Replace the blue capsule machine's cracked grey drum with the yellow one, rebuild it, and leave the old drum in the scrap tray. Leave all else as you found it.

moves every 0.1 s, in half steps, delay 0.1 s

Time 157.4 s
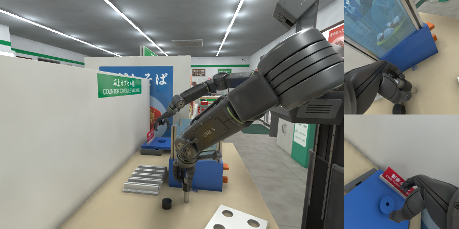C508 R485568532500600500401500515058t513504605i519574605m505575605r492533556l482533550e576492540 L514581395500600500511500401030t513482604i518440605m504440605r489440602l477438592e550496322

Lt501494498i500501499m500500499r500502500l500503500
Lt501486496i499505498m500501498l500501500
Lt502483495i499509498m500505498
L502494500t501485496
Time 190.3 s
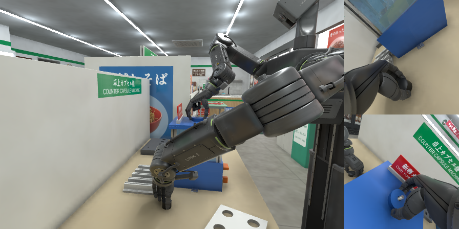C508 R527533440499600500401499512044t512510604i520567605m505566605r491536547l482535543e562448500 L497593388500600500511500401026t513481605i518442606m503443606r489445602l477444591e547508328

Rt501488500i500513500m500513500r500499503l500498505 Lt502480494i500511497m500506497
Ri500510500m500511500r500498506l500499503
Rr500499503 Lt501480494i499512497m500508497r500502500l500502500
Rl501500501
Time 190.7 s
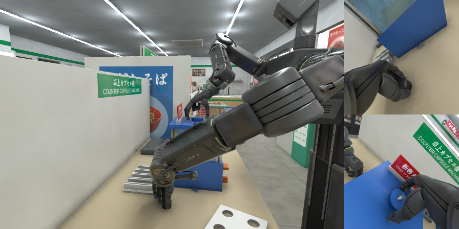C508 R527533440499600500401499512067t513500605i520579605m505578605r491534550l481533546e562448500 L497593388500600500511500401023t513479604i518442605m503443605r489448602l477446591e547508328

Rm500501500r500500502
Rl500500501 L502486500
R502498500l500500501 L502466500500498500500e497476495
R502486500r500500502l500500501 L502434502e501454486
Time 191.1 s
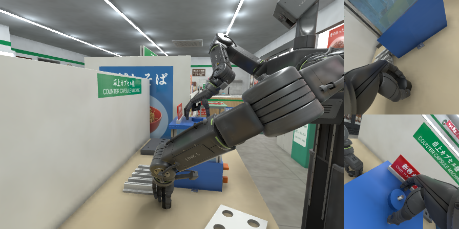C508 R527533440499600500401499512070t513498604i520580605m505580605r491534553l482533548e562448500 L497592388500600500511500401023t513479604i518443606m503443605r489450602l477448591e547508328

R504468501l500500501 L505402507500496500500e505438479
R503446503500496500500l500500501 L508380512500494500500e512428472
R503432503500492500500r500500501 L514368520500492500500e514424472
R504418511500478500500l501500501 L519364527500492500500
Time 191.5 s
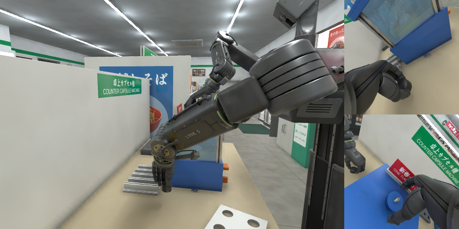C508 R527527440499600500401499511070t513498604i520580605m505580605r491534555l481533549e564445501 L498577389500600500514500401023t513479604i518443606m503443605r489450602l477448591e548498324

R506408520500458500500 L522364538500492500500
R511414543500442500500 L525366544500492498500e510432494
R516434567500434500500 L530370550500492498500e508430500
R521466593500432500500 L532372552500492498500
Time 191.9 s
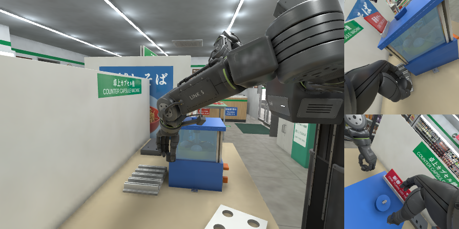C508 R528513444499600500401499487070t513498604i520580605m505580605r491534556l482533550e574442512 L501554395500600500519500402023t513479604i518443606m503443605r489450602l477448591e550486321

R524498614500432500500e588576638 L533372552500492500500
R528522625500434500500e595596634 L532372552500492500500
R528534631500436500500e601608619 L532372552498492500500
R530540634502436500500e599614598 L533374554500492500500
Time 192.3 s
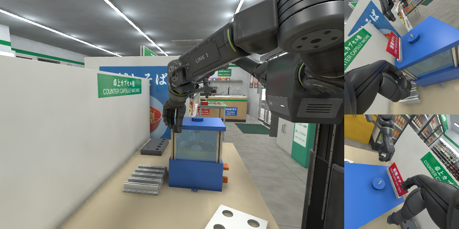C508 R531512463500600499413499450070t513498604i520580605m505580605r491534556l482533550e588453536 L506532404500600500523500403023t513479604i518443606m503443605r489450602l477448591e552474322

R530542634502436500500e596612576 L538378560500492498500
R530542632502436500500e584600553 L546394572500492498500
R529542629502438500500 L552414587500492500500
R526536616502444500500 L562442602500492500500
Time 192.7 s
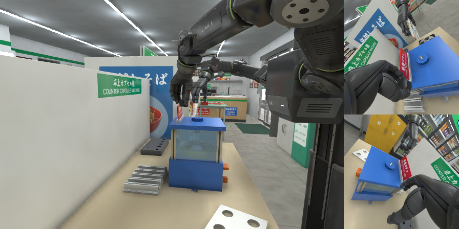C508 R536519485500600499437499422070t513498604i520580605m505580605r491534556l482533550e605472551 L512512415500600500528500404023t513479604i518443606m503443605r489450602l477448591e553463326

R520528595502454500500 L568468611500492500500e482434582
R515518563502468500500 L565504606500492500500e482440590
R507508532 L557544593502490500500e482450592
L543570567502492498500e480470580
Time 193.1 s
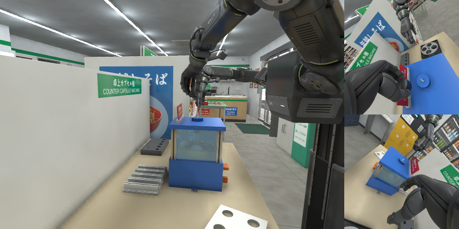C508 R539524501499600499459498409070t513498604i520580605m505580605r491534556l482533550e614481554 L523508433500600499533499406023t513479604i518443606m503443605r489450602l477448591e550452339

L527574537502494498500
L513562513
L506548501
L503532497
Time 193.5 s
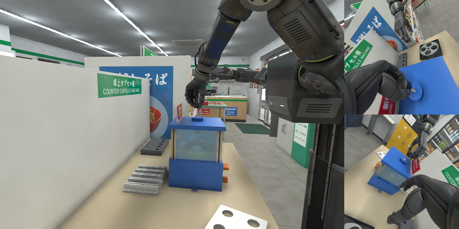C508 R539524501499600499460499408070t513498604i520580605m505580605r491534556l482533550e614481554 L527520440501600499536499407023t513479604i518443606m503443605r489450602l477448591e547448350

hold
hold
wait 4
R501500494 L501500494
L499500494
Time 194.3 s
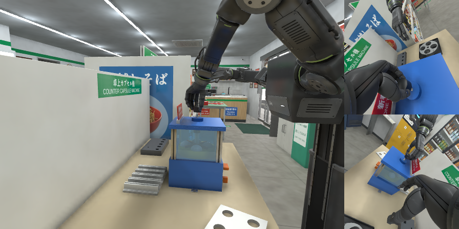C508 R539524501499600500460499408070t513498604i520580605m505580605r491534556l482533550e614481554 L527523440501600499536499407023t513479604i518443606m503443605r489450602l477448591e546449351

hold
hold
hold
hold
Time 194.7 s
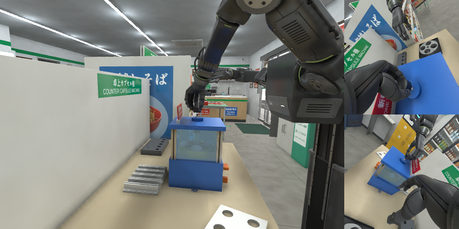C508 R539525501499600500460499408070t513498604i520580605m505580605r491534556l482533550e613481554 L527523440501600499536499407023t513479604i518443606m503443605r489450602l477448591e546449350

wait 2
L505504497502500498500
L507506497505500497500
L507510497
L505510497
L503510497
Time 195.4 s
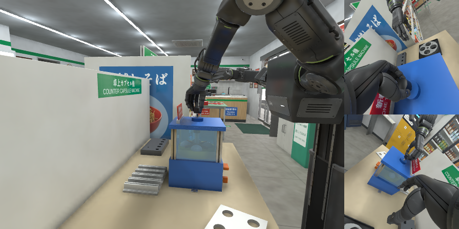C508 R539525501499600500460499408070t513498604i520580605m505580605r491534556l482533550e614481554 L527524440502600501536500407023t513479604i518443606m503443605r489450602l477448591e546450350

L503510497
hold
hold
hold
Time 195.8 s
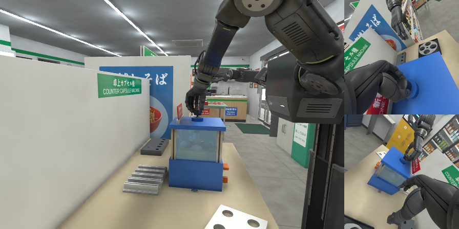C508 R539525501499600500460499408070t513498604i520580605m505580605r491534556l482533550e614481554 L527526439502600501536501407023t513479604i518443606m503443605r489450602l477448591e545450350

L502500498
hold
hold
hold
L503506497
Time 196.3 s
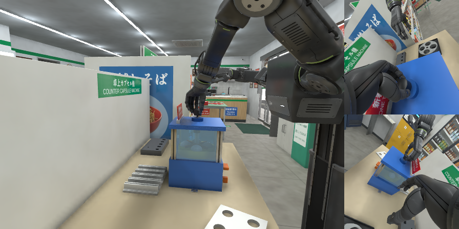C508 R539525501499600500460499408070t513498604i520580605m505580605r491534556l482533550e614481554 L527526440502600501536501407023t512479604i518443606m503443605r489450602l477448591e545450350

L503510497500504500500
L502510498500530500500
L500506498500560500500
L502502498500584500500
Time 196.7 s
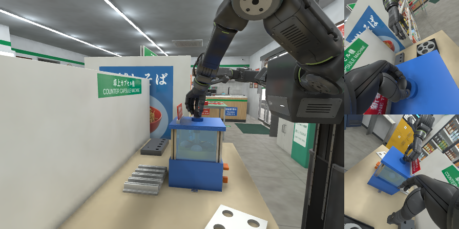C508 R539525501499600499460499408070t513498604i520580605m505580605r491534556l482533550e614481554 L527527440502600501528500404023t512479604i517443606m503443605r489450602l477448591e544452350

L503502497502594498500
L502502498502596498500e461600510
L502502498502598498500
L504502499500598500500
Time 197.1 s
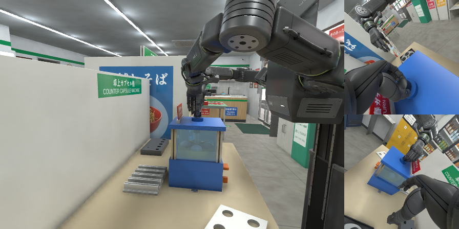C508 R539525501499600500460499408070t513498604i520580605m505580605r491534556l482533550e614481554 L527527439502600500476500403023t513479604i517443606m503443605r489450602l477448591e538470346

L504500499500592498500e473546558
L504496501500566498500
L504492501
L504492499
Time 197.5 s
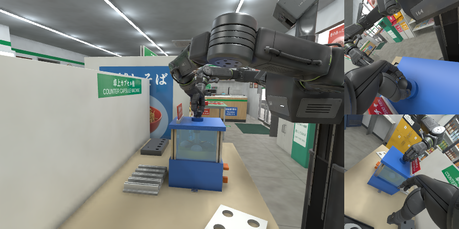C508 R539525501499600500460499408070t513498604i520580605m505580605r491534556l482533550e614481554 L527527439503600499435501424023t514479605i517443605m503444605r489450602l477448591e533478354

L504492499
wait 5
Lt500490497i500506498m501503499
Lt500499500i500500501m500501500
Lt500501500i500499500m500499500r500499500l500499500
Lt500501500i500498500m500498500r500498500l500498500
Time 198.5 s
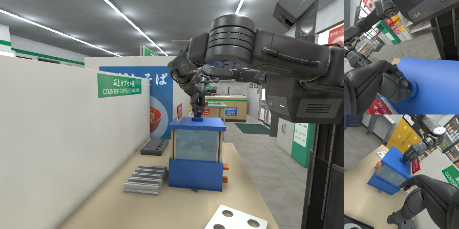C508 R539525501499600500460499408070t513498604i520580605m505580605r491534556l482533550e614481554 L527527439503600499433501426025t514481605i518443606m503443606r489450602l477448591e533478355

Lt500501500i500497500m500497500r500497500l500497500
Lt500501500i500497500m500497500r500496500l500496500
Lt500505500i500494500m500494500r500490500l500489500
Lt499504499r500489500l500489500
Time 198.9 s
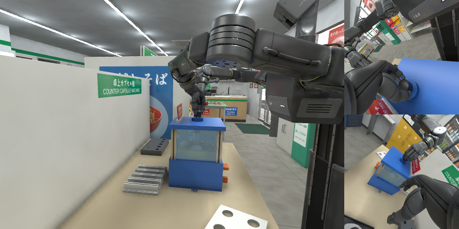C508 R539525501499600500460499408070t513498604i520580605m505580605r491534556l482533550e614481554 L527526440503600499433501426030t514483605i518440606m503441606r489447602l477445591e533478355

Lt499502500i500497500
Lr500496500
L510500502502496502500t499499500
L524504511503490505500
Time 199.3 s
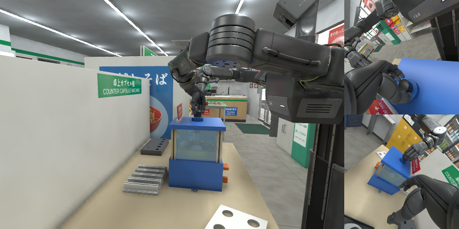C508 R539525501499600500460499408070t513498604i520580605m505580605r491534556l482533550e614481554 L527526440503600499433501426038t513487605i518436606m503436606r489436602l477434591e533478355

L518506522503486507500
L493504533501490504500t500498500
L463502520t501493500
L443502487t499490500e496508507
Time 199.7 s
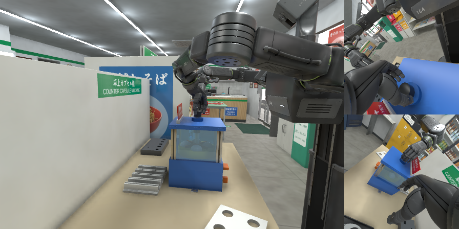C508 R539524500499600500460499408070t513498604i520580605m505580605r491534556l482533550e613481554 L529527442500600500437500422045t514493605i518436606m503436606r489436602l477434591e533477356

L457502454t498489499
L499500432t499497500
L543498427t500501500
L572498434i501505499
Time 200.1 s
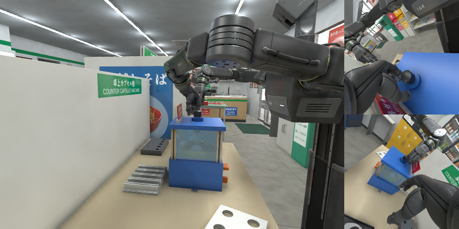C508 R539525501499600499460499408070t513498604i520580605m505580605r491534556l482533550e614481554 L522527439500600500438500422037t513483604i516431606m503436606r489436602l477434591e533478353

L573500455i501512499m502505499e519492453
L561500491i501506499m502511498e506488491
L532502532i500501500m501505499r502508499e490486535
L498502565m500501500
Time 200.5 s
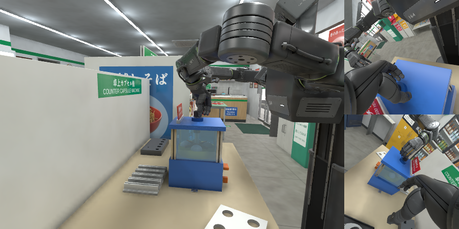C508 R539524501499600500460499408070t513498604i520580605m505580605r491534556l482533550e613481554 L533527432499600500438500422036t513485605i517437605m503436605r489433603l475433591e537477344

L467500577m500499500r500501500
L450498567r500499500
L442498532m500499500
L435498488
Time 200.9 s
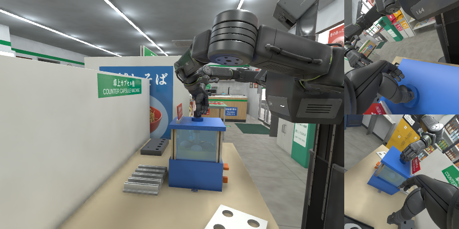C508 R539525501499600500460499408070t513498604i520580605m505580605r491534556l482533550e613481554 L530527442500600499438499422042t521491605i517436605m503436605r490436602l477434591e533477355

L457500454t491490499e504510474
L501500433t497496499e515500440
L544498430t500499500e522494429
L572500432t501501500e526492428
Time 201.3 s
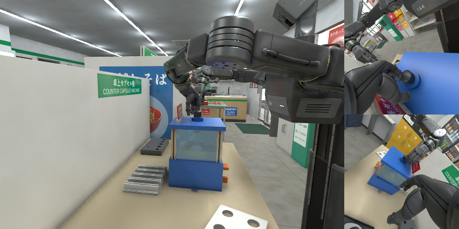C508 R538525501499600499460499408070t513498604i520580605m505580605r491534556l482533550e614481554 L522527439500600500438500422038t511484604i516431605m503436605r490435602l477434591e533479353

L574500453i502512500e519494453
L562500489i501506500m502510499e506490489
L532500532i501501500r501508499
L497502567i500499500m500501500r500503500
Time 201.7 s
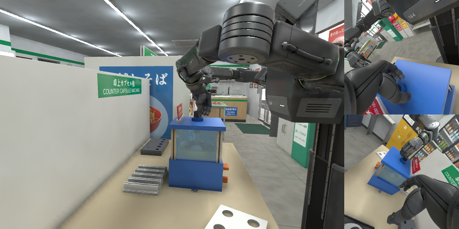C508 R539524501499600500460499408070t513498604i520580605m505580605r491534556l482533550e613481554 L533527432499600500438500422036t512485604i517437605m503435605r489433602l475432591e537477344

L467500577r500501500
L450500567m500499500r500499500
L442498530
L435498488e495508511
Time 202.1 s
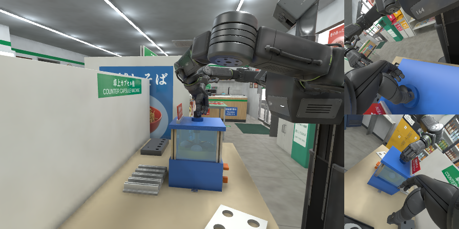C508 R539525501499600500460499408070t513498604i520580605m505580605r491534556l482533550e613482554 L530528442500600499438499422042t521491604i518437605m503436605r489436602l477434591e533478355

L457500454t492490500
L500500434t498496500
L544500430t500499500
L570500432t501501500
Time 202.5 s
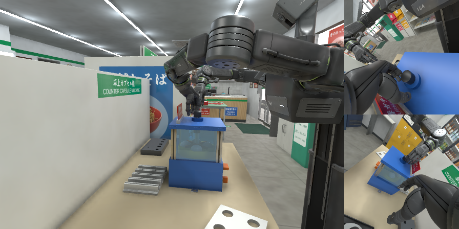C508 R539525501499600499460499408070t513498604i520580605m505580605r491534556l482533550e614481554 L522528439500600500438500422038t512484604i516431605m503436605r489435602l477434591e533479353

L574500453i501511500e519492453
L560500489i501505500m502510499r501504500e506486491
L532500532i500501500m500504500r502508500
L497502567i500499500m500501500
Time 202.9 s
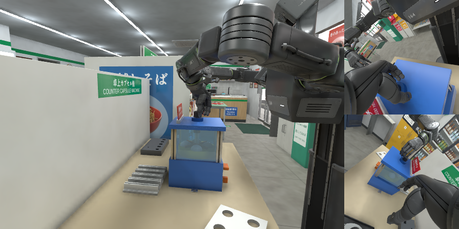C508 R539524501499600500460499408070t513498604i520580605m505580605r491534556l482533550e613481554 L533527432499600500438500422036t512485604i517437605m504435605r489433602l475433591e537477344

L469500577m500499500r500501500
L450500567m500499500r500499500
L442498530
L435498488e495510511
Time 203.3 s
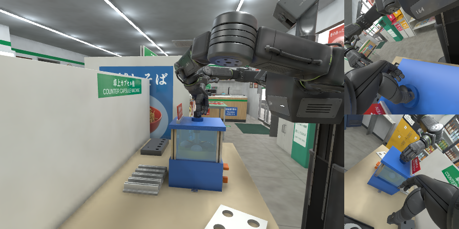C508 R539525501499600500460499408070t513498604i520580605m505580605r491534556l482533550e613481554 L530528442500600499438499422043t521491605i517436605m504436605r490436602l477434591e533478355

L457500454t491490499e506504473
L500498434t497496500e514500444
L544498430t500499500e522496429
L570498432e527492426
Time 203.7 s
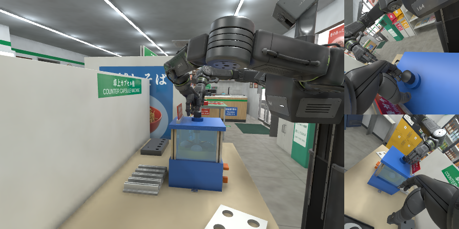C508 R539525501499600499460499408070t513498604i520580605m505580605r491534556l482533550e614481554 L522528439500600500438500422038t511485604i516431606m504436605r490435602l477434591e533479353

L574500453t501501500i502511499
L562500489m502510498
L532500532i500501500m500504499r501508499
R500500500 L497502567i500499501m500501500
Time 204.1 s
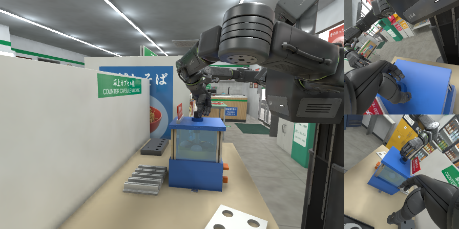C508 R539524501499600500460499408070t513498604i520580605m505580605r491534556l482533550e613481554 L533527432499600500438500422036t512485604i517437605m504435605r489433602l476433591e537477344

L467500577r500501500
L450500567e480502571
L449498538m500499500r500499500
L454498506t492493500
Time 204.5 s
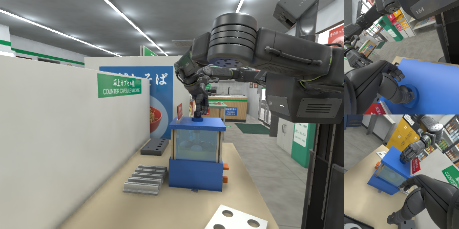C508 R539525501499600500460499408070t513498604i520580605m505580605r491534556l482533550e613481554 L530528442500600499438499422043t520492605i517436606m503436605r489436602l477434591e533478355

L468500489t492489499
L483500484t497495499
L495498487t500499500
hold
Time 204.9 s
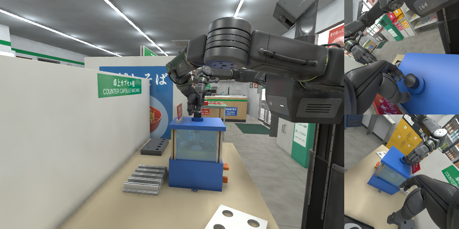C508 R539525501499600499460499408070t513498604i520580605m505580605r491534556l482533550e614481554 L523528443500600500437500422036t511484604i517436606m503436605r489435602l477434591e532479357

Lt501501500
Lt501501500
hold
hold
hold
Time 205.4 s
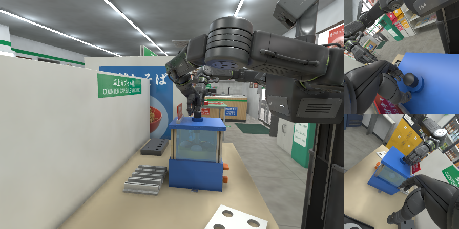C508 R539525501499600500460499408070t513498604i520580605m505580605r491534556l482533550e614481554 L523528442500600500437500422037t513485604i517436606m503435605r489435602l477434591e532479357

hold
L491500486
L483500474
L504500456
L535500442
L563500436e524492429
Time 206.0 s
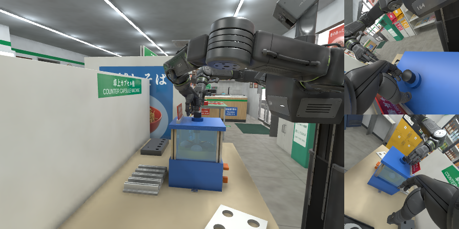C508 R539525501499600499460499408070t513498604i520580605m505580605r491534556l482533550e614481554 L521528439500600500438500422039t513485604i517433606m503435605r489435602l477434591e533479355

L577500441i503510499e524490436
L568500470i501511499m502509499e513490470
L549500509i500503499m501509499r502508500e497492512
L513502552i500499500m500502500r501507500e482494553
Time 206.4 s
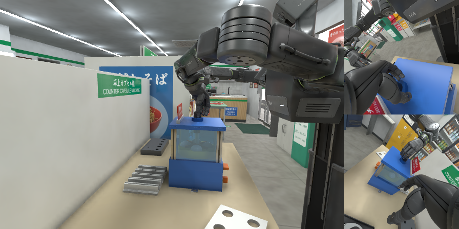C508 R539524501499600499460499408070t513498604i520580605m505580605r491534556l482533550e614481554 L532528432499600500438500422037t513485604i518437605m503434605r489431602l476433591e536478344

L481502578r500502500
L457500574r500499500
L447498554m500499500
L439498509t494497500r500499500
